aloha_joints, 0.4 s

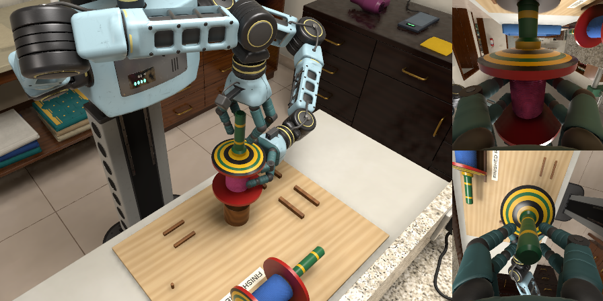R joints 127 11 -106 89 -53 84 57, 418 20 283, -1 1 -100, -97 -22 1, 32, tips 18 -24 131, 19 24 131, -19 24 131, -19 -24 131. L joints 58 58 -86 111 1 33 -30, 419 9 171, 8 -100 0, 100 8 0, 47, tips 19 32 130, 19 -32 131, -19 -31 131, -19 32 131. Torso joints 688. Base. Camera 831 -404 769, -55 49 -68, 66 75 1
[1.007, 1.005, -1.509, 1.929, 0.013, 0.576, -0.525, 0.42, 0.019, 0.032, 0.130, 0.019, -0.032, 0.131, -0.019, -0.031, 0.131, -0.019, 0.032, 0.131, 2.222, 0.193, -1.852, 1.545, -0.917, 1.473, 1.001, 0.28, 0.018, -0.024, 0.131, 0.019, 0.024, 0.131, -0.019, 0.024, 0.131, -0.019, -0.024, 0.131, 0.688, 0.000, 0.000, 0.000]

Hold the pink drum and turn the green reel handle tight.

[1.007, 1.006, -1.509, 1.930, 0.013, 0.576, -0.525, 0.29, 0.019, 0.012, 0.126, 0.019, 0.001, 0.119, -0.019, 0.001, 0.119, -0.019, -0.001, 0.119, 2.103, 0.280, -1.692, 1.645, -1.057, 1.571, -0.037, 0.28, 0.018, -0.024, 0.131, 0.019, 0.024, 0.131, -0.019, 0.023, 0.132, -0.019, -0.023, 0.132, 0.688, 0.000, 0.000, 0.000]
